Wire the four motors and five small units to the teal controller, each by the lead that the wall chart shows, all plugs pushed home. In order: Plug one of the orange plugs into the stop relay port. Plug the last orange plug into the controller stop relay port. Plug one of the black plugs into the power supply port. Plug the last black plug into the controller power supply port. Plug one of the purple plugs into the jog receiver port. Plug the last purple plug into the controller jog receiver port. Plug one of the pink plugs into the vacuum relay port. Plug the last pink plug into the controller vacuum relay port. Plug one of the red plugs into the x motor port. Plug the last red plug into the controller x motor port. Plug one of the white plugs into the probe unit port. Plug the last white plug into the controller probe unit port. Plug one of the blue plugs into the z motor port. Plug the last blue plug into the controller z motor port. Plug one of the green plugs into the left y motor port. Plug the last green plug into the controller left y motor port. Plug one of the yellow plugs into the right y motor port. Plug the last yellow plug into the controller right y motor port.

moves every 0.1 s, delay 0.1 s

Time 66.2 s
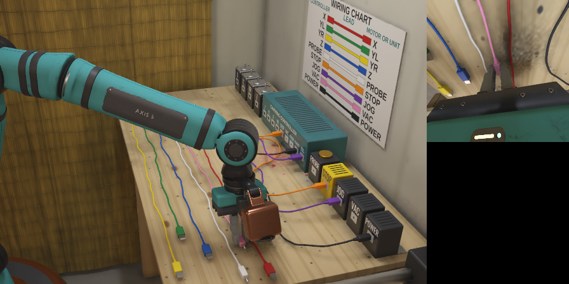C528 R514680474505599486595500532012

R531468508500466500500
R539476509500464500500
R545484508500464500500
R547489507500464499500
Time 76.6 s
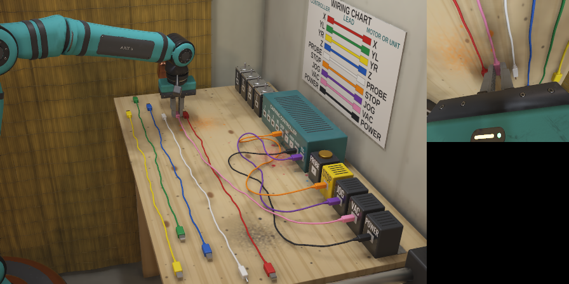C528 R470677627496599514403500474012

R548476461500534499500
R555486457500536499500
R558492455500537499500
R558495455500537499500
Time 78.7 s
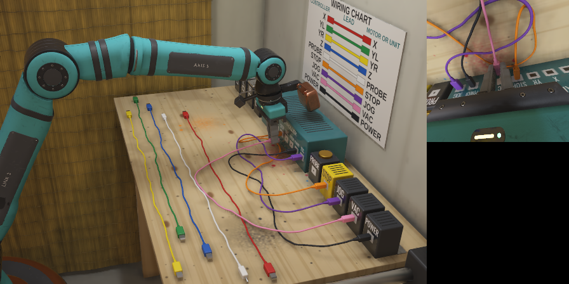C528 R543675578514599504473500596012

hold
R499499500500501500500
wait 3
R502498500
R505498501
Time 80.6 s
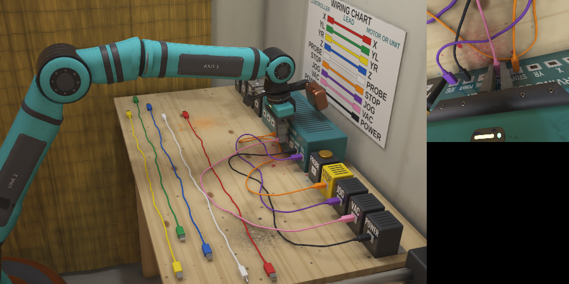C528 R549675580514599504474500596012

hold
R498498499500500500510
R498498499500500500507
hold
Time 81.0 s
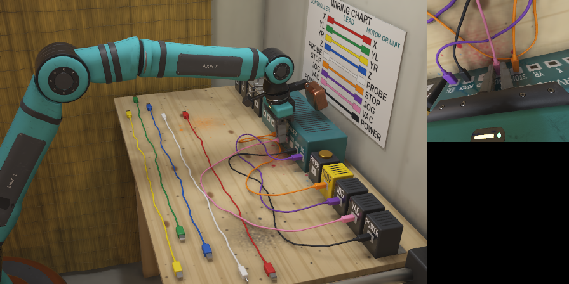C528 R549675580515599504474500596022

hold
R498497500500499500505
R496487500500498500500
R492475501500495500500
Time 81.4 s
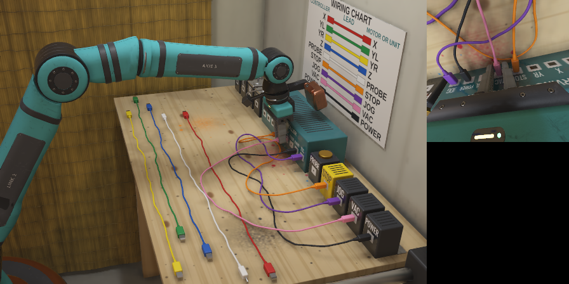C528 R549675580514599504473500596024

R482465507500488500500
R471464516500480500500
R457472529500472500500
R447481538500467500500
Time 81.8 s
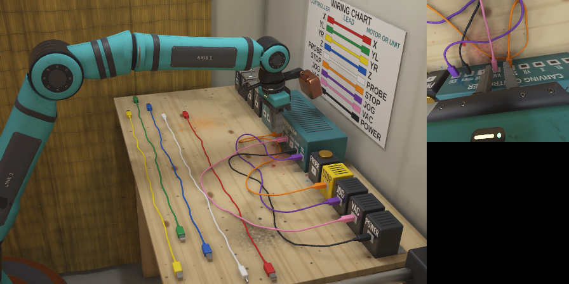C528 R544666582514599506462500593024

R441490544500465500500
R439495546500465500500
R439498546500465501500
R440499546500464501500
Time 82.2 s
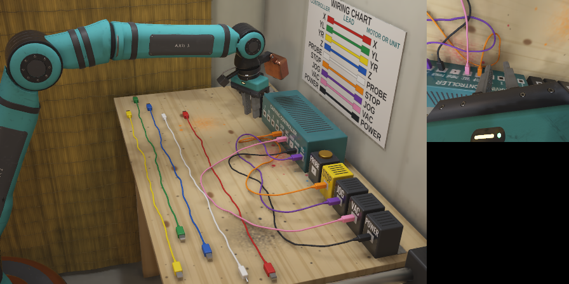C528 R526661596511599510430501571024

R439499546501464501500
R439499547501464501500
R439499547501465501500
R440500546501465501500
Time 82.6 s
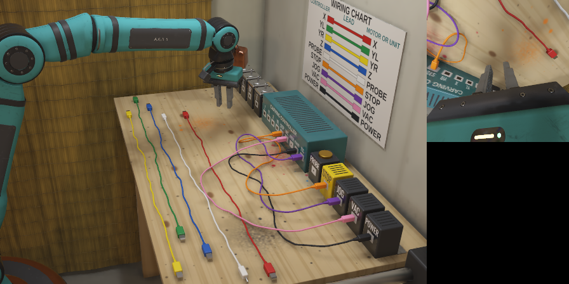C528 R505661611506599513407501536024

R443503544501466501500
R446507541501468501500
R456514535500472501500
R465520528500476501500
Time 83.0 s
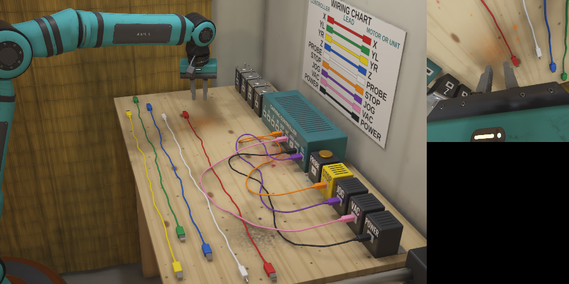C528 R486662627500599515400501497024

R478524519500484500500
R488524511501491500500
R495517504501496500500
hold
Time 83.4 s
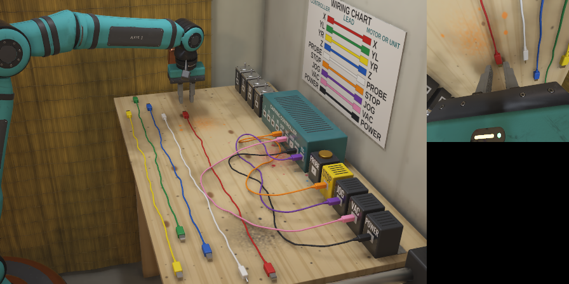C528 R477670635497599514403501474024

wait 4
R500498499
hold
hold
R499510501
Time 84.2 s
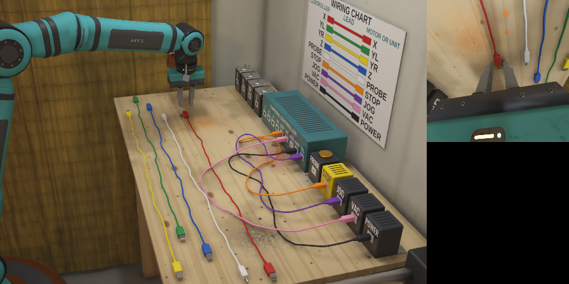C528 R477672635496599514404500473024

R499522504500499500500
R499528505
R499525504
R498517502
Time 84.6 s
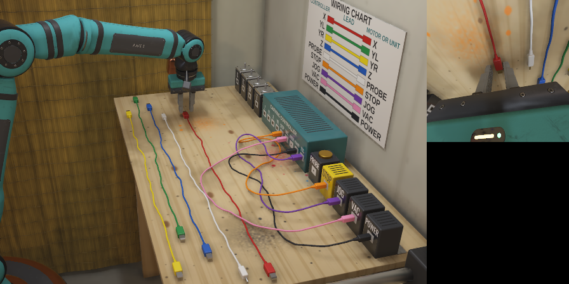C528 R477680637496599514404500472024

R498510500
R499504500
R499500500500500500476
R499499499
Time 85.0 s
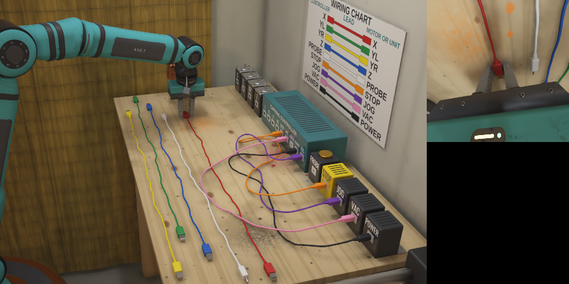C528 R477683637496599514404500472016

hold
hold
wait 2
R500485498500504500500
R502472499500509500500
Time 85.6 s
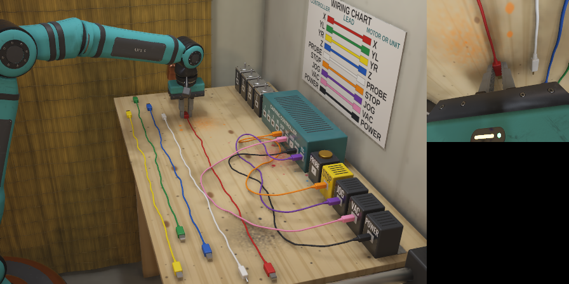C528 R477683637496599514404500472016

R508460507500519500500
R515459518500528500500
R522467532500535500500
R525477541500537500500
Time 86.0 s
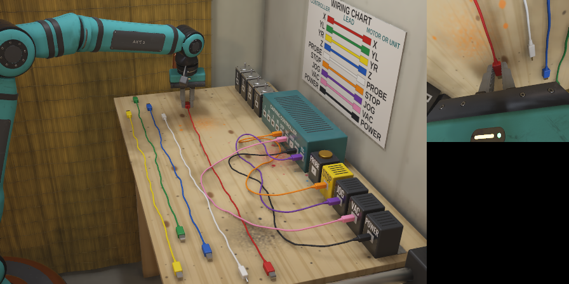C528 R479673639498599515401500490016

R527486547501538499500
R527492549501537499500
R527494550501537499500
R527495550500537499500
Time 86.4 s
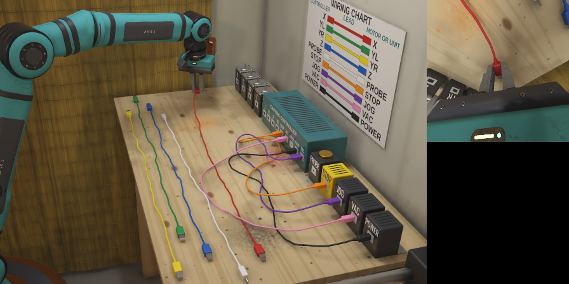C528 R488667654504599514406499534016

R528496550500538499500
R528497550500538499500
R529499549500538499500
R529502547500537500500
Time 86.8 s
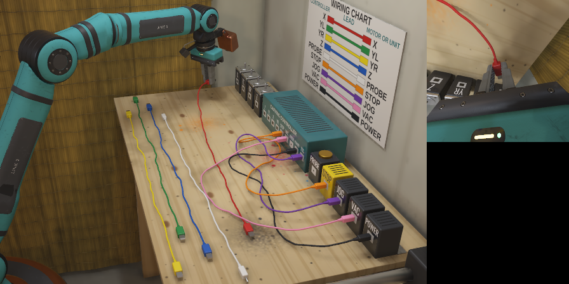C528 R497666671510599510429500571016

R529509542500535500500
R528516535501531500500
R524521524500521499500
R518522513
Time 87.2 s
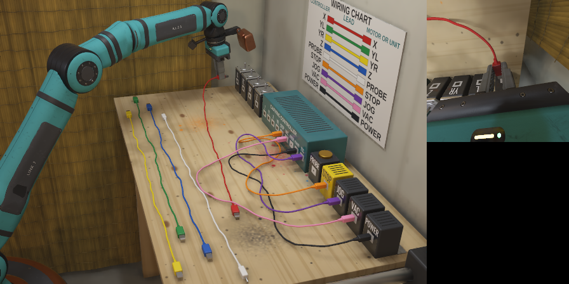C528 R508669686513599505464500593016

R510515505500503499500
hold
hold
R499498499
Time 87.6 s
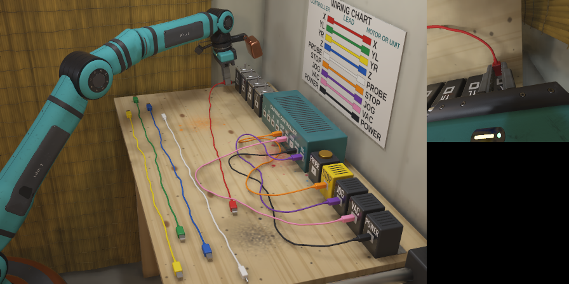C528 R512675690514599504473500596016

hold
hold
hold
hold
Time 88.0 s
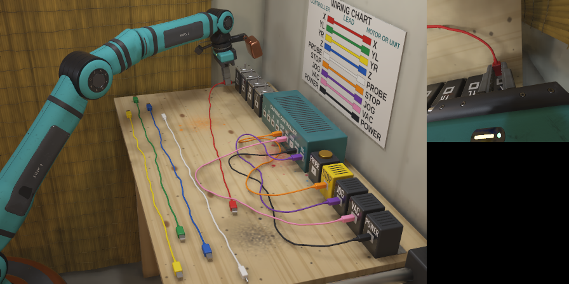C528 R512675690515599504473500596016

hold
R502498500
R505498501
R508498501
R509498502
R510499502
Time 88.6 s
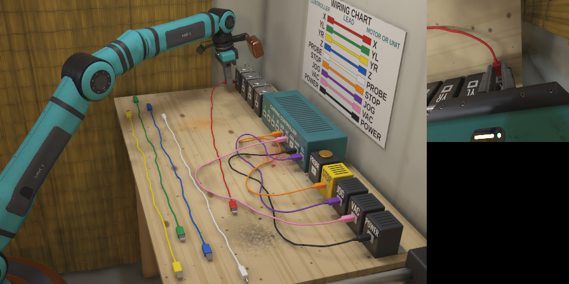C528 R514675691514599504473500596016

R511499502
R510498502
R509498502
R508498501
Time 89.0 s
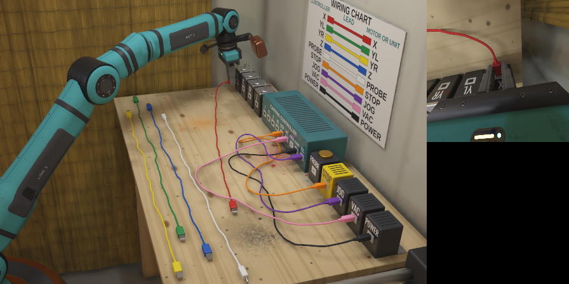C528 R517675692513599503473500596016

hold
R501498499
R498498499
R497498499501500499500
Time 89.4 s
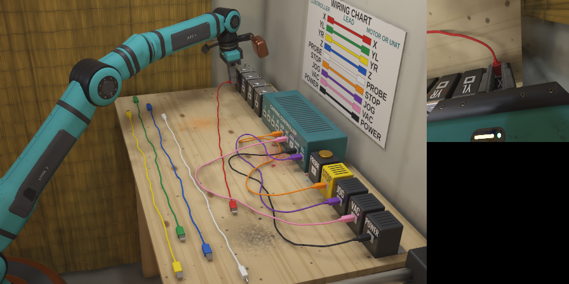C528 R518675692514599503473500596016

hold
R498498498
hold
hold
R499498498500500500510
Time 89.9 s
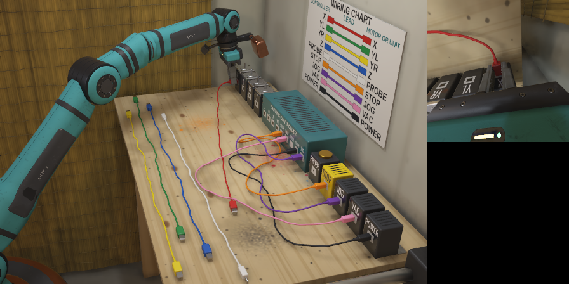C528 R518675692514599504473500596016

R498498498500500500507
hold
hold
R499492498
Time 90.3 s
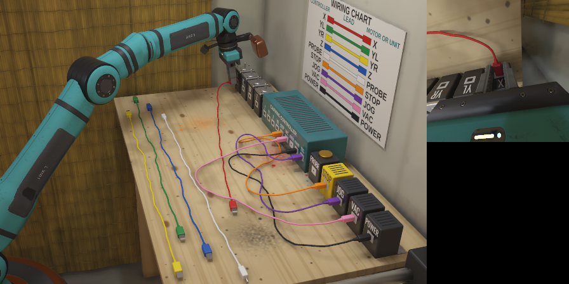C528 R517675692514599504473500596023

R497480497500502500500
R495468488500505500500
R493462474500510500500
R494466454500515500500
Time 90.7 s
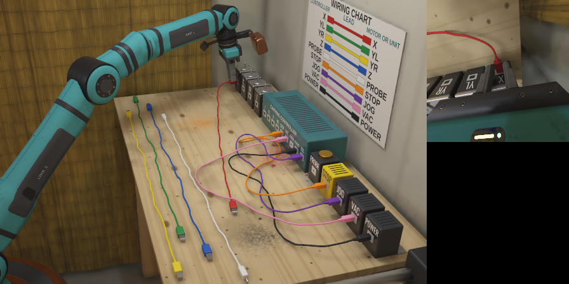C528 R517671691514599504475500597023

R495475436500519500500
R495486424500521500500
R496493418500522500500
R496497416500522500500
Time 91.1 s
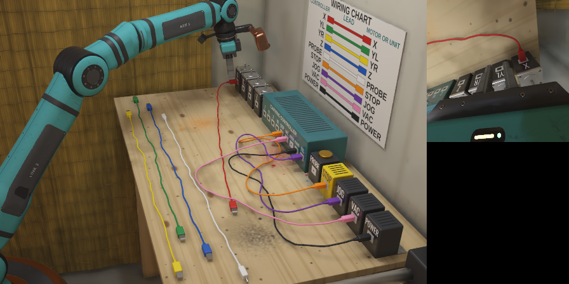C528 R515662673515599501495500600023

R497498416500522500500
R497498416500522500500
R497498415499523500500
R497498415499523500500
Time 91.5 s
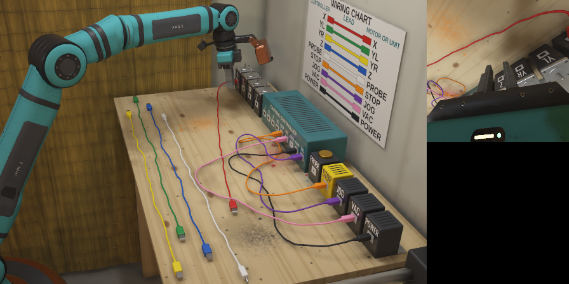C528 R514662645514599498521499598023

R497498415499522500500
R497498416499522500500
R497498416499522500500
R497498416499523500500
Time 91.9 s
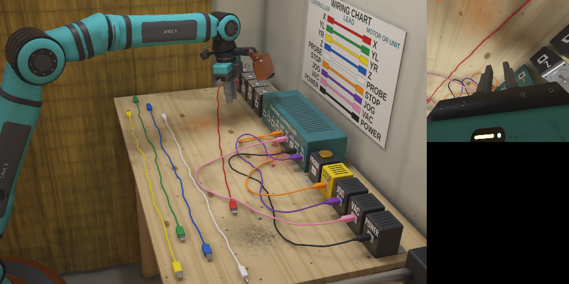C528 R514661613513599493549500587023

R498498416499522500500
R498498415499522500500
R498498415499522500500
R498498415499523500500
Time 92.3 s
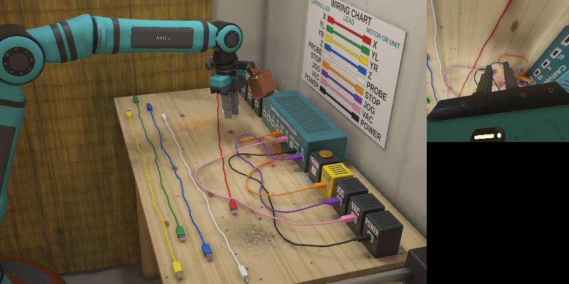C528 R513661588511599490567500574023

R497498415500523500500
R498498416499523500500
R498498416499522500500
R498498416499522500500
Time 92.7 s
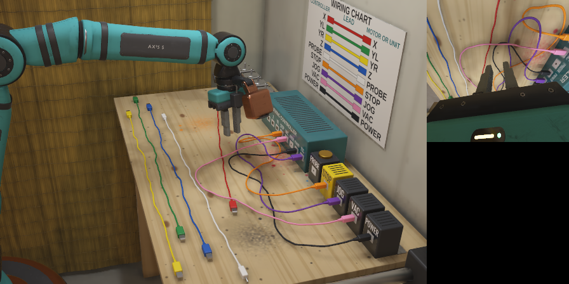C528 R512661556507599488586500550023

R498499416499522500500
R498500419499522500500
R498504425499520500500
R499509435499518500500
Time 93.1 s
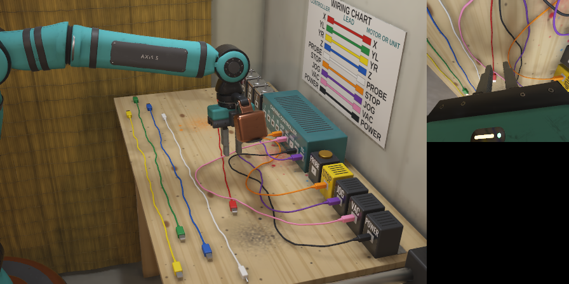C528 R512662532504599487596500530023

R499516446499515500500
R500521461499512500500
R500525476499508500500
R500520488
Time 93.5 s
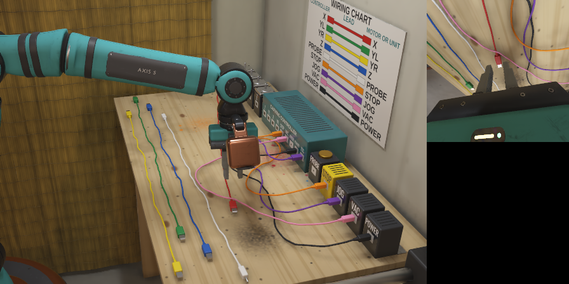C528 R511668511501599486600500509023

R499513496
hold
hold
hold
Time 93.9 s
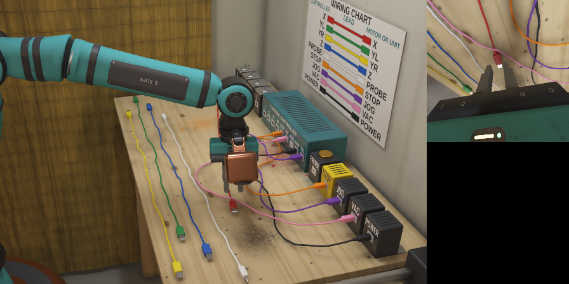C528 R511672509501599485600500507023

hold
hold
R499499501
R499499502
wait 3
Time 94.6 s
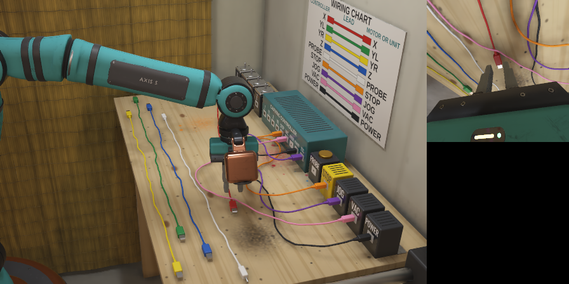C528 R511672510501599485600500507023

R499509499500497500500
R499520497500494500500
R499526496
R499524497
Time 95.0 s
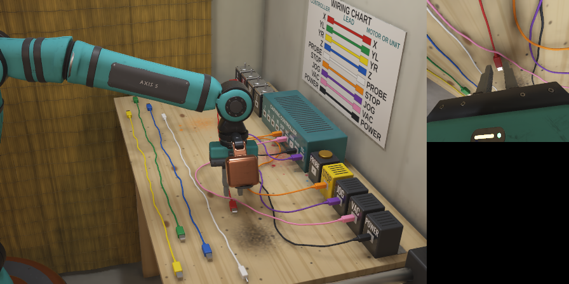C528 R511678509501599485599501512023

R500516498
R499511499
hold
R499501500500500499477
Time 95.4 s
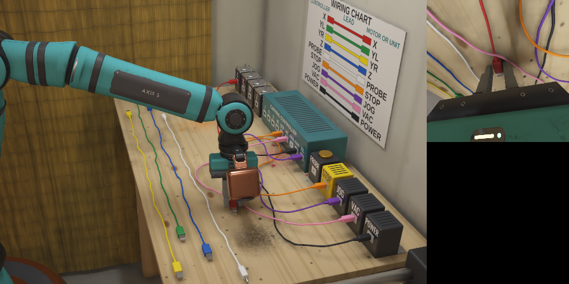C528 R512682508501599485599500512023

R499499500
hold
hold
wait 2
R499487502500498500500
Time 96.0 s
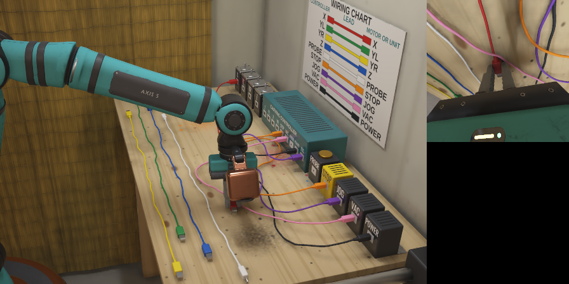C528 R511683508502599485599500512016

R499475506500494500500
R501464517500487500500
R504462530500479500500
R508468547500472500500
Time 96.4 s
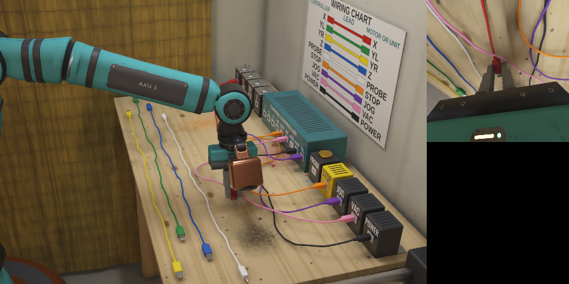C528 R512675511503599485598500521016

R511476559500468500500
R512485567500466500500
R513492570500466500500
R514495571501466500500
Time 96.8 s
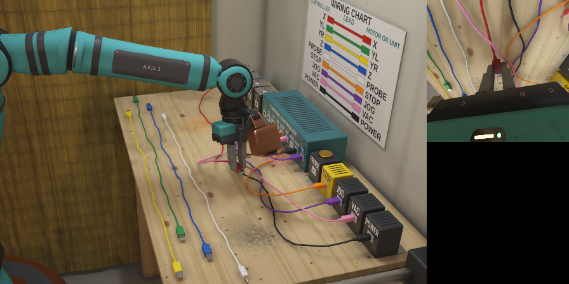C528 R516667531508599487583501555016

R514497572501466500500
R515496572501465500500
R514497572501465500500
R515497571501465500500
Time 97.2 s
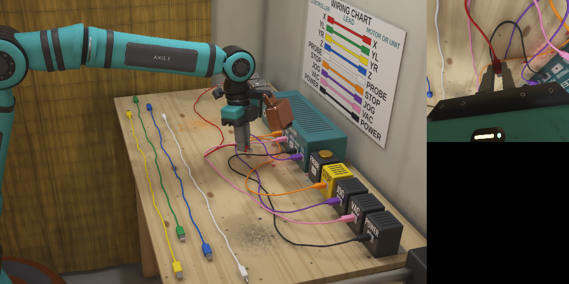C528 R521666555512599491555501584016

R514497571501465500500
R515497570501465500500
R515497570501466500500
R516500567502467500500
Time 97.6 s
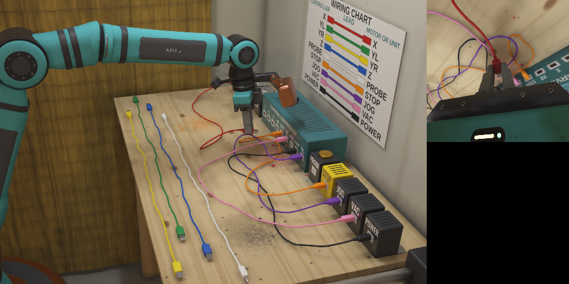C528 R526666579514599496516501599016

R516505562502470500500
R517511550501474500500
R518517539501479499500
R517520524501486499500
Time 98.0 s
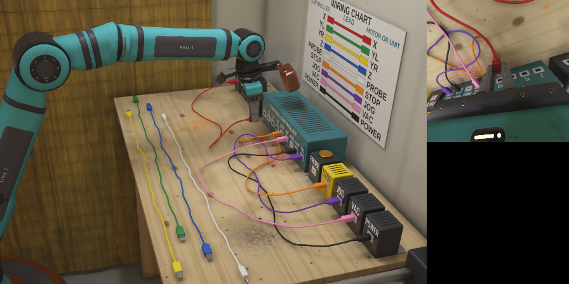C528 R531668599514599502482501598016

R514520513
R508514505
hold
hold
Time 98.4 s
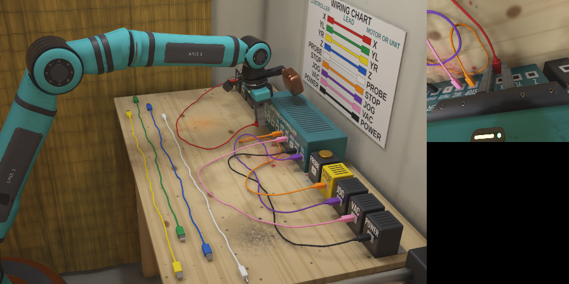C528 R536675604515599504473500596016

hold
R500499499
hold
R500499498
R500499497
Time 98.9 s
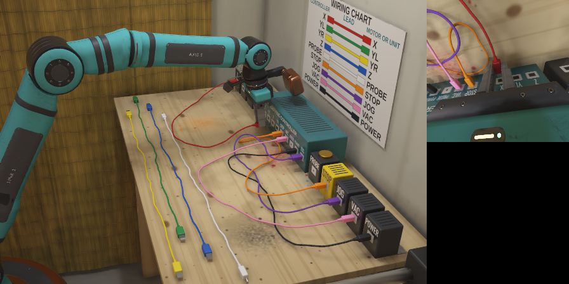C528 R536675604515599504473500596016

hold
hold
hold
R504498501
R509498502
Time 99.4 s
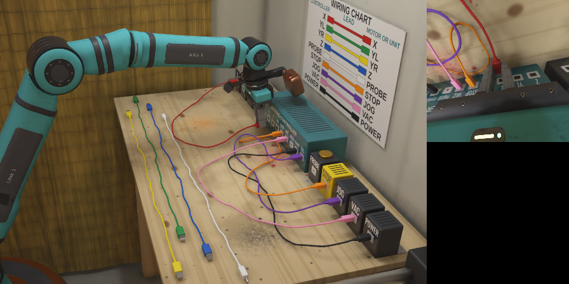C528 R537675604515599504473500596016

R512498503
R511498502
R507498501
R504498501500500500500
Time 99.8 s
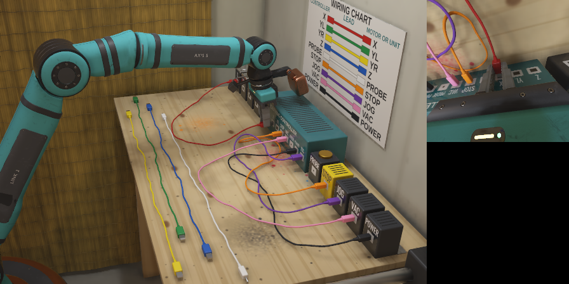C528 R540675605514599504473500596016

hold
R502499500
hold
hold
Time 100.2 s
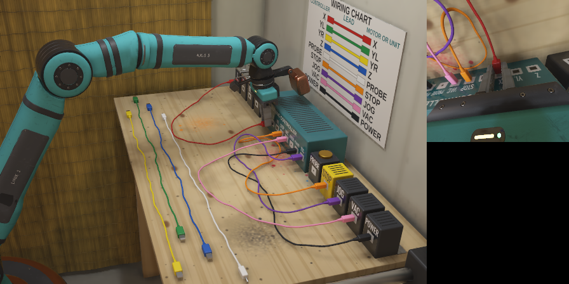C528 R541675605514599504473500596016

hold
R503499500
R506499500
R508499501
R509499501
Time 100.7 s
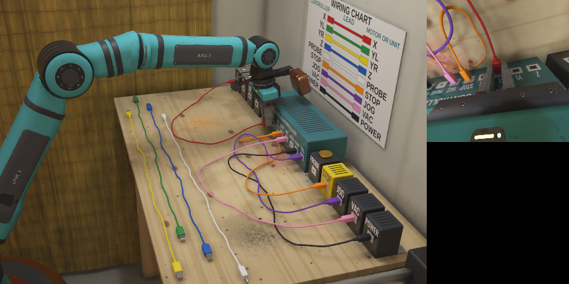C528 R542675606514599504473500596016

hold
hold
R502499499
R499499499
hold
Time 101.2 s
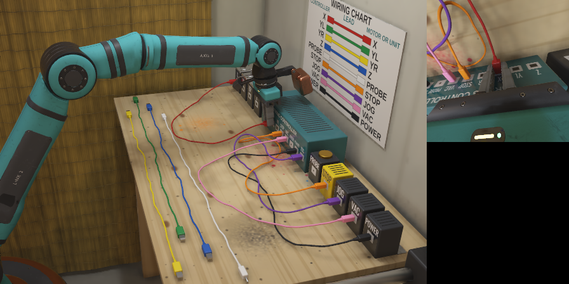C528 R543675606513599504473500596016

hold
R499499498
hold
hold
R499499498500500500510
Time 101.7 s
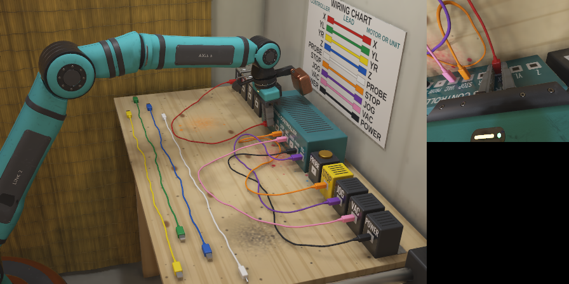C528 R543675606514599504473500596016

R499499499500500500507
hold
hold
R498492498500501500500
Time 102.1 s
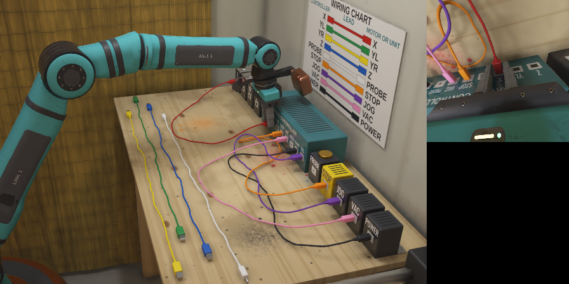C528 R543675606514599504473500596023

R496480496500502500500
R493469488500505499500
R489464474501510497500
R486469456501515496500
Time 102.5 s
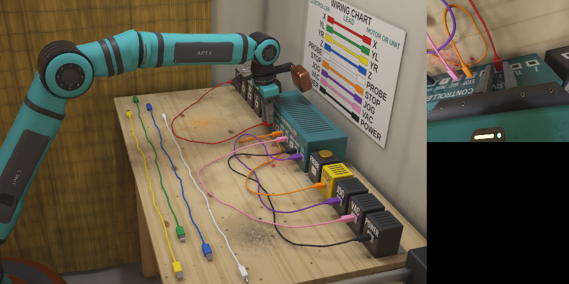C528 R541669604515599503476500597023

R484478439501520495500
R483487428500522494497
R483495422500523494500
R483498419499523494500
